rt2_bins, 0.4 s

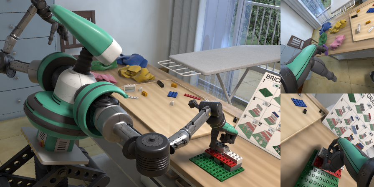R 507 -391 45, 0 0 -100, 100 6 0, 16, tips 17 25 107, 17 67 108, 6 44 63, -10 43 56, -22 42 51. L 196 471 289, -2 0 -100, -90 -43 2, 96, tips 15 12 123, 21 -106 124, 4 -106 125, -13 -107 122, -28 -104 102. Base. Camera -385 -1132 719, 52 76 -39, 84 -55 5

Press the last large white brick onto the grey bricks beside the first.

0 128 128 122 128 128 128 253 128 128 128 128 128 128 128 128 128 128 128 128 128 128 128 128 128 128 128 128 128 0 128 128 128 128 128 128 128 128 128 128 128 128 128 128 128 128 128 128
